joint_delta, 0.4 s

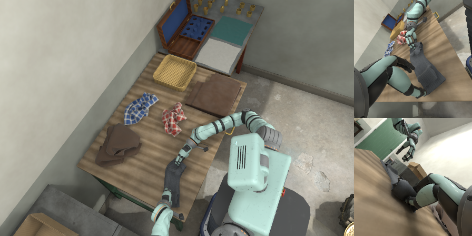R joints 31 48 -39 111 110 -30 -48, 447 -48 820, 20 61 -77, 24 73 64, 5, tips 13 29 104, 18 45 106, 8 47 106. L joints 59 82 -52 137 94 -57 24, 390 161 892, 0 0 -100, -47 88 0, 58, tips 13 -4 105, 17 -75 106, 4 -75 105. Torso joints 187. Base. Camera 175 356 2148, 27 -43 -86, -89 -45 -5

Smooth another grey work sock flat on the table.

R545570470540465480602495t504533482i497475486m496486492 L500501500501500500501499t500500500i500500500m500500500 B500500500
